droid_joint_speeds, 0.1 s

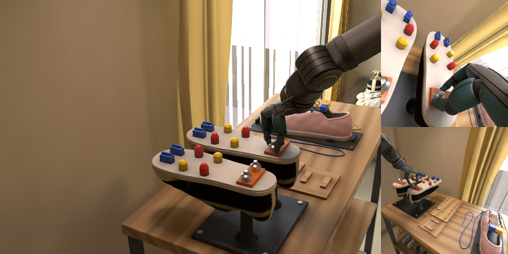R joints -15 8 8 114 -45 44 85, 480 96 180, -1 2 -100, 85 -53 -2, 7, tips 14 27 104, 12 55 105, 6 38 53. Torso joints 583. Base. Camera 168 876 612, 50 -76 -42, -85 -53 -6

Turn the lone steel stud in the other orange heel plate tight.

[-0.21, 0.75, -0.14, -1.07, 0.53, 1.42, 1.30, 1.00, 0.000, 0.000, 0.000, 0.000, 0.000, 0.000, 0.000, 0.000, 0.000, 0.000, 0.000, 0.000, 0.00]
